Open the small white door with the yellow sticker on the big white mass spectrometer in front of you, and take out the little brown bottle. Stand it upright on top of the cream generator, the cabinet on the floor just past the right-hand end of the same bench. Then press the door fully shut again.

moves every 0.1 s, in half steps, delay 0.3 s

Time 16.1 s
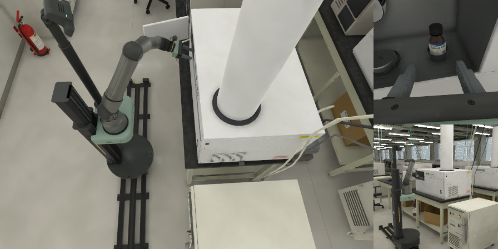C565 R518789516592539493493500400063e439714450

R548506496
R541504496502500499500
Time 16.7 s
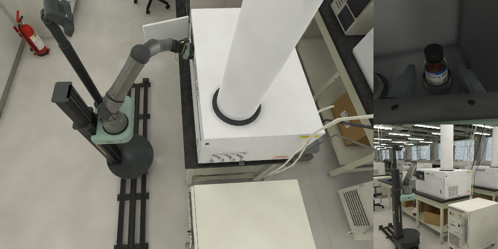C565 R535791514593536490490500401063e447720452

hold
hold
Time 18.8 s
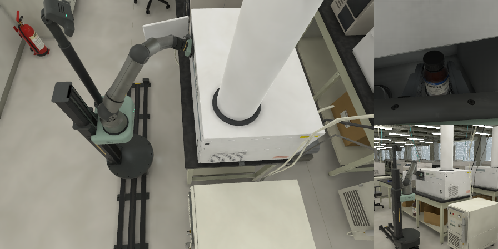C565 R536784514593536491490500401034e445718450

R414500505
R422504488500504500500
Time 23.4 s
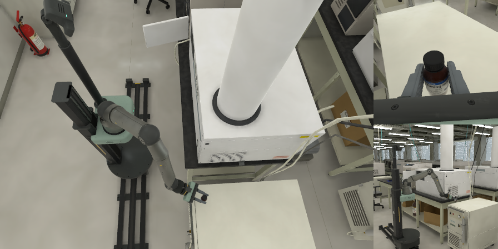C565 R534845292587536466464500407034e460746353

R511538498
R506522501
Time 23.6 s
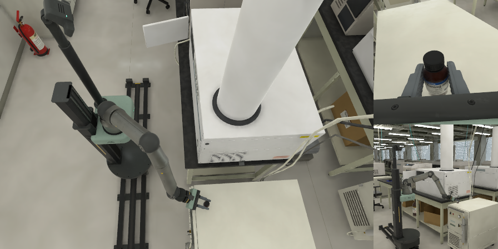C565 R538851283589536474472500404034e459755346

R503514501
R501508502
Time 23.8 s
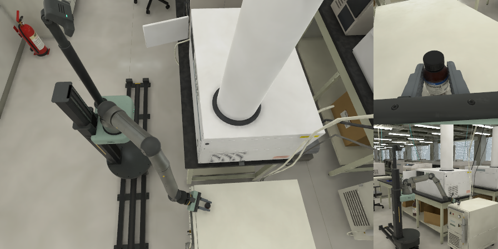C565 R540856283590536475473500404034e460762344

hold
hold
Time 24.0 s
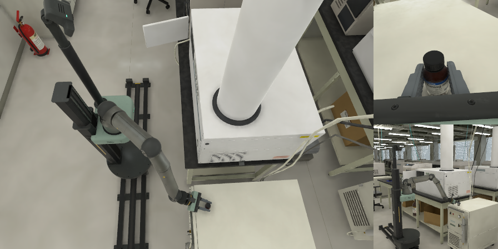C565 R540859282590536474472500404034e460764344

R500500500
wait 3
R500500500500500500532
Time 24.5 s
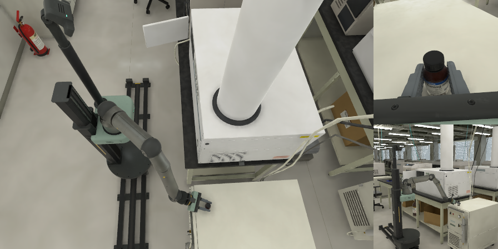C565 R540859282590536474472500404034e460765344

hold
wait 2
R494498502
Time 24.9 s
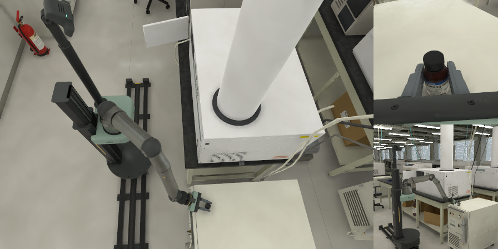C565 R540859282590536474472500404043e460765344

R470490509
R445480518
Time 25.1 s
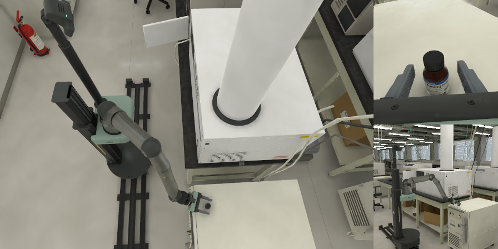C565 R540859282590536474472500404066e460765344

R430470528499502503497
R429466541501504504491
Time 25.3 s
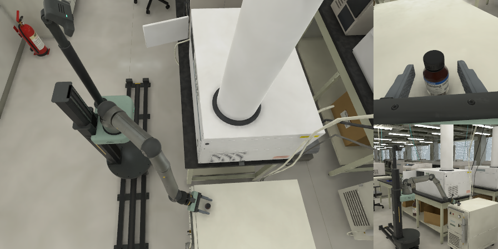C565 R540859282590536474472500404066e460765344

R440460561503510508500
R451458577505518514492
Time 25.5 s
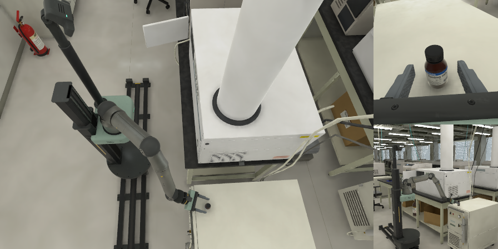C565 R535858284590536474472500404066e458760344

R459456589506520515500
R461456592506520515493
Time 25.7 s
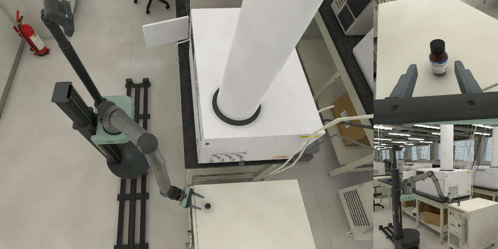C565 R526853289589537473470500404057e456752346

R463460595507518514500
R467462597507516514494
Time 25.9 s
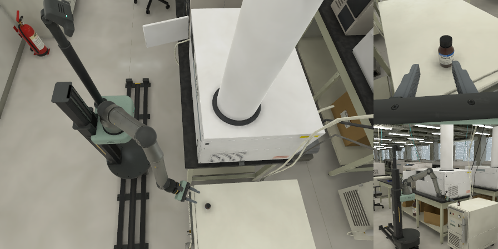C565 R520848297585542468464500407049e456742352

R473464598506516513500
R479466604505514511494
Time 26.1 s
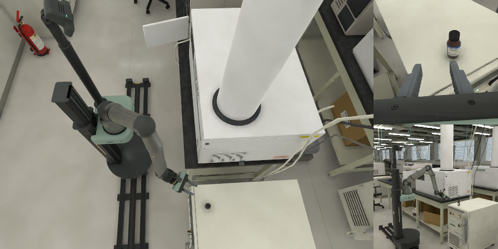C565 R516844307580547462457500410042e455732361

R483470606507510510500
R486474607506508508494
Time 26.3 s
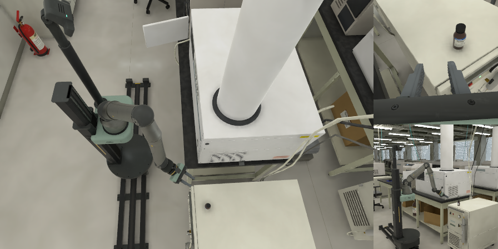C565 R512839318575552459452500412036e454724370

R489476609505506507500
R492476609505504507494
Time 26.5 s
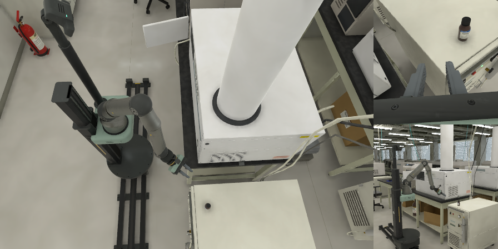C565 R510835329570556456447500415030e452717380

R493476607505506507500
R491476608503506505495
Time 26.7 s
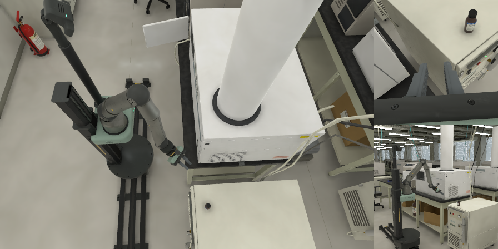C565 R509833338568559456445500417024e450712389

R491476608503504505500
R489476604505504507496
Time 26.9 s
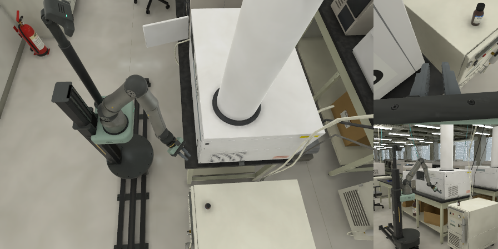C565 R508830353565562455443500418018e447708398

R487474606505504507500
R486472607503502505500
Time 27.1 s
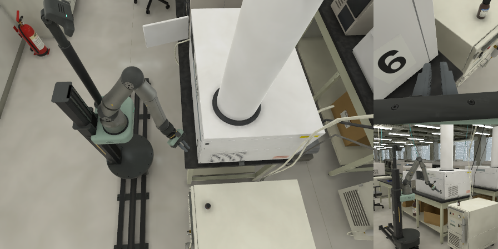C565 R507827365562563455441500419013e443705407

R484470605503502505500
R481468603505500507500
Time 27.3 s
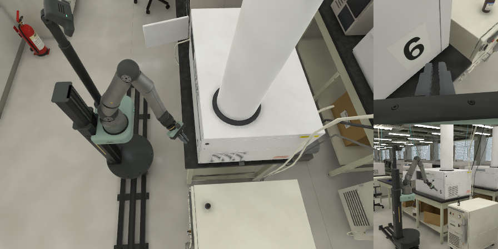C565 R506824377560566455440500420009e438702414

R478466602
R477462601503498505491
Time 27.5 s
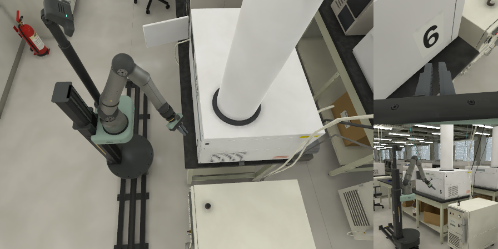C565 R505821389559567455440500420009e432700419

R474462600505496507500
R472460597503494505500
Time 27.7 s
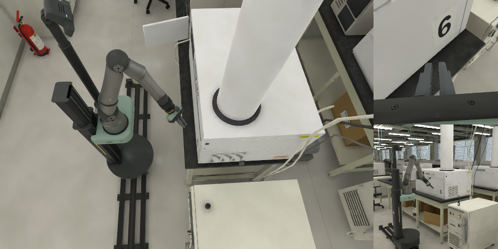C565 R503818401557569456440500420009e425698422

R470458598502494503500
R469456596503494505500
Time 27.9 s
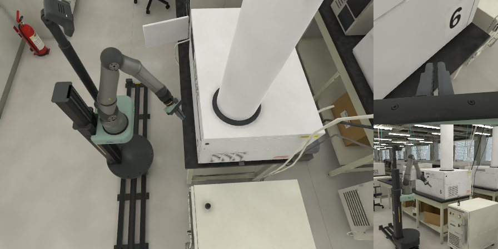C565 R501813412557571458440500420000e420696423

R466454596503492505500
R465454594503490505500
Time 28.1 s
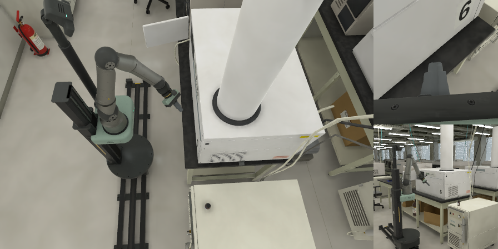C565 R498810421556572460442500419000e415694423

R465454594502488503500
R465452594502490503500
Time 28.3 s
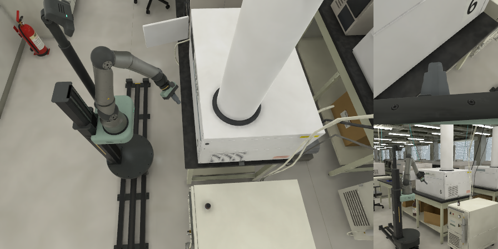C565 R495805431556573462444500417000e411694422

R462452594502490503500
R462454594502490503500
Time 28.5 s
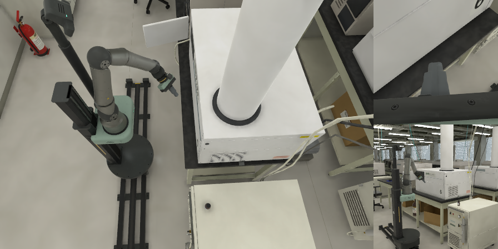C565 R491800442556575464447500415000e408693421

R461454592502490503500
R461454592502490503500
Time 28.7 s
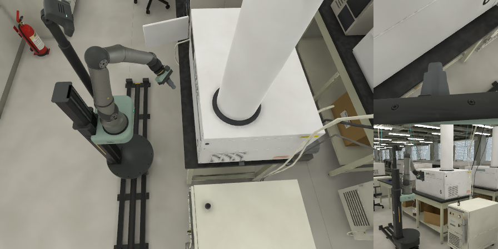C565 R487793455557576468451500413000e406693421

R458454591502490503500
R458456591499490503500
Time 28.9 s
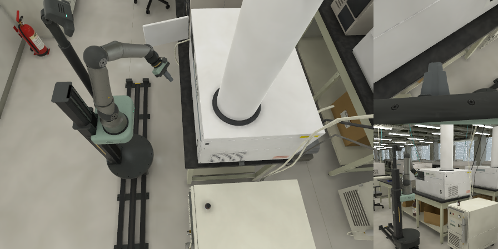C565 R483788466557577471455500411000e405693422

R455458591499492503500
R454458592501492502500
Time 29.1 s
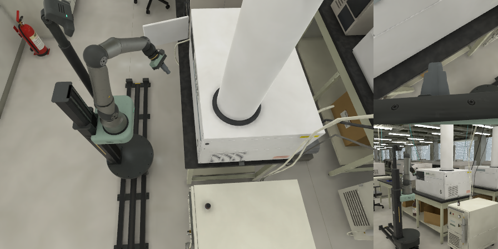C565 R478783476557578474458500409000e404693424

R453456590501492502500
R450458590501492502500e500512543
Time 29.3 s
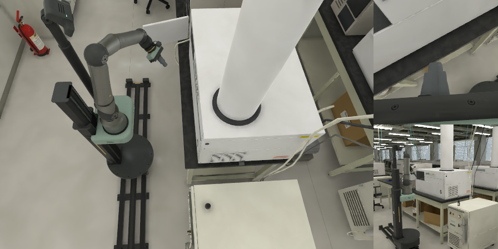C565 R474778486557579476461500408000e405693426

R450458590501492502500
R450458590500490500500
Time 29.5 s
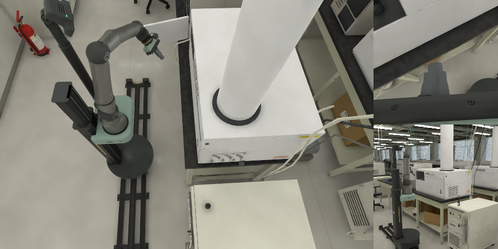C565 R469773497557579478464500407000e406694430

R452458589500492500500
R450458590501492502500
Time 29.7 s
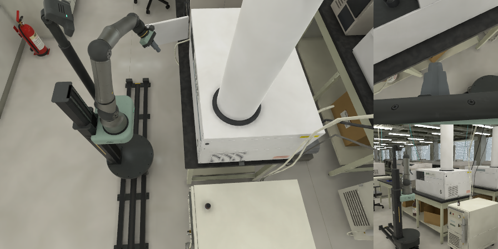C565 R463768507557580480467500406000e406696435

R450458590501492502500
R453462590501492502500
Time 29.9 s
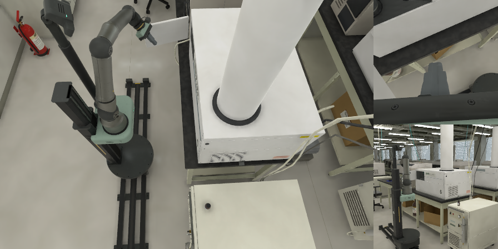C565 R458763517557580482470500404000e407698441

R457472597500492500500
R465486601500490500500
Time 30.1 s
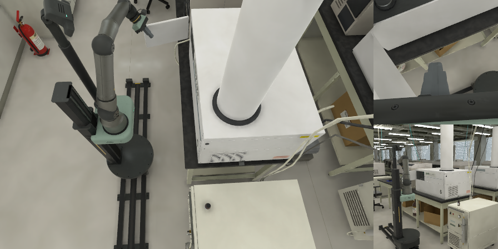C565 R452759527557580484473500404000e408701447

R481512603500492500500
R500534592502494499500
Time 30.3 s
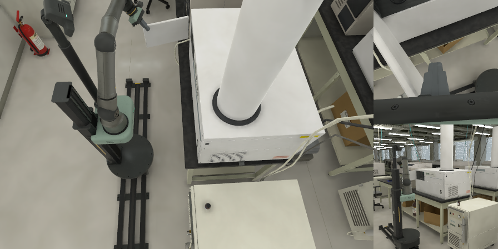C565 R447754537557581486476500403000e408705455

R517548561e496554554
R530546526502496499500
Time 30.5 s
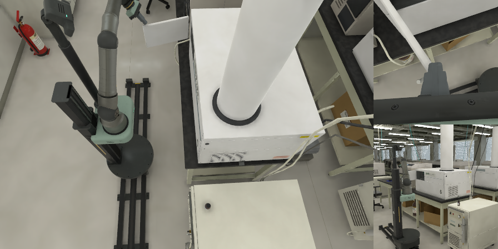C565 R444752546557581487478500402000e408711466

R534538496
R533530480
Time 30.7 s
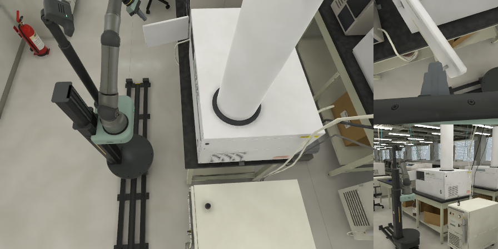C565 R443756559557581489481500402000e407720476

R516514484500500500500
R504504495
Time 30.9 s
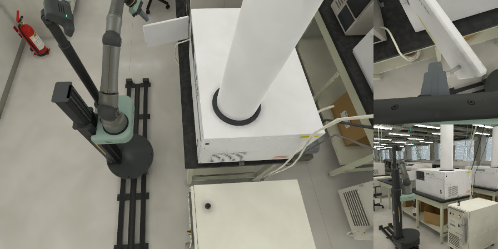C565 R445760562558581489482500402000e408723478

hold
hold
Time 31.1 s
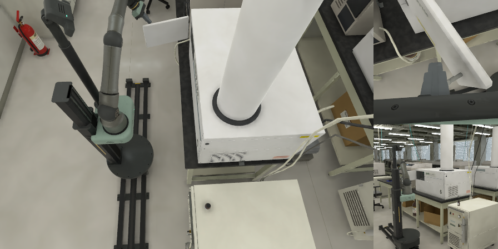C565 R449764560558581490483500401000e410721475

R509500474
R520500448500498500500
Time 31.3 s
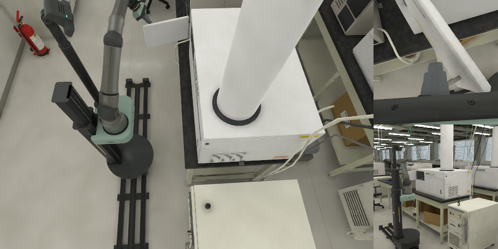C565 R450765559558581490483500401000e410720475

R529496425500496500500
R535498416500496500500
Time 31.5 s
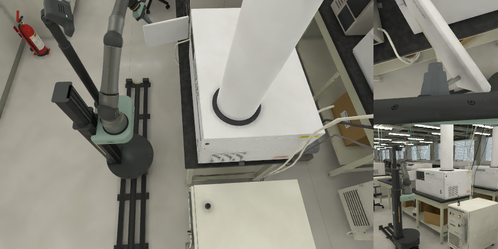C565 R450765559558581490483500401000e410720475

R542500416500496500500
R550500417500494500500
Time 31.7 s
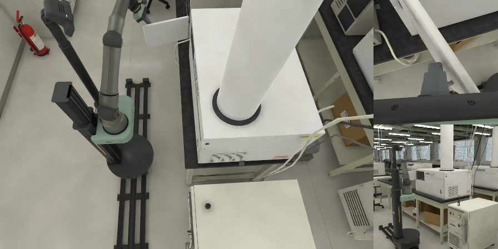C565 R452765554558581490483500401000e411715469

R559500423498494501500
R564498427498496501500
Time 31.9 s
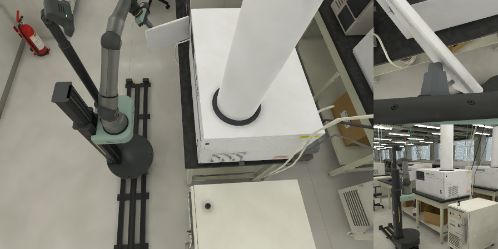C565 R454765547558581491485500401000e412708460

R570500435500496500500
R576500441500496500500
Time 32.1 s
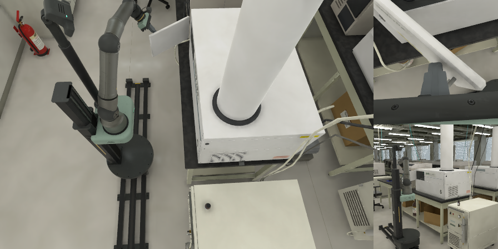C565 R459765537559581492487500401000e412703451

R582500449500494500500
R586498456500494500500e507494478
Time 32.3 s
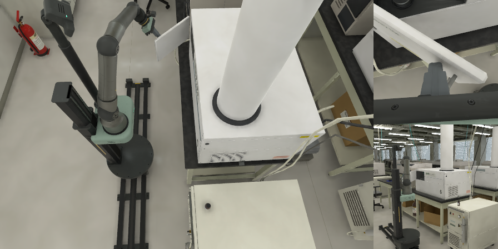C565 R468765527559581494489500401000e412700444

R588498462500496500500
R587500472500496500500
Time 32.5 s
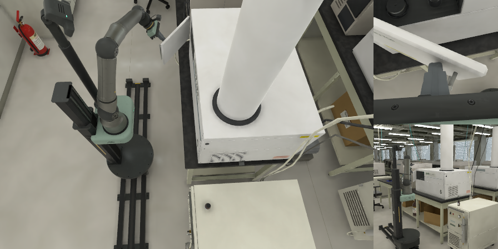C565 R476765520559581495491500400000e413698439

R582502478500496500500
R569500487500496500500
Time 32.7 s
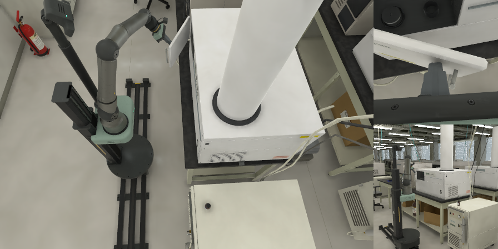C565 R485765515559581496494500400000e414698437

R553498496500496500500
R542500498
